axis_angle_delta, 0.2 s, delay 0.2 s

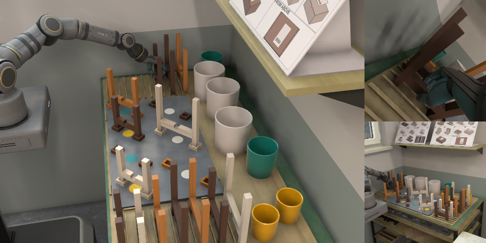R 607 329 55, 10 0 -99, 99 -2 10, 12, tips 13 28 104, 20 52 105, 6 53 105. Base. Camera 410 -1181 929, 16 79 -59, 98 -20 -1

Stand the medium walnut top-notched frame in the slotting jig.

position: -0.5 0.0 3.2; gripper: 0.0; thumb: 0.2 1.8 -0.7; index: -0.1 -0.8 -0.3; middle: -0.1 -1.0 -0.4
base: 0.0 0.0 0.0
